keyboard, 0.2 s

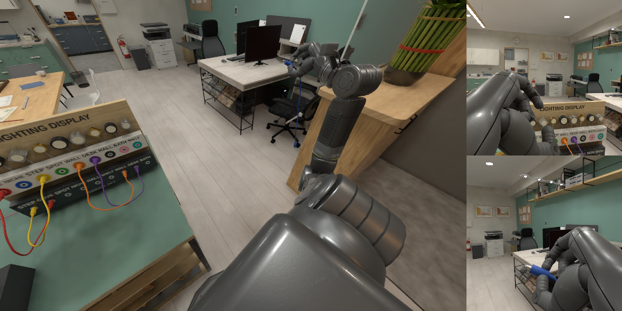R 181 156 568, -60 49 63, 27 -62 74, 1, tips 18 35 107, 18 56 109, 7 46 62, -10 44 56, -22 42 50. L -518 153 -33, 30 49 82, 55 62 -56, 15, tips 18 -26 107, 17 -68 108, 7 -44 74, -10 -41 66, -21 -39 60. Base. Head -44 45. Camera 607, 0 71 70, 100 0 0

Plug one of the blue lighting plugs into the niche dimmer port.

R> a1 r1 s1 x1 thumb 1 2 -1 index 1 -1 -1 L> a1 s1 x1 B 7 31 0.3
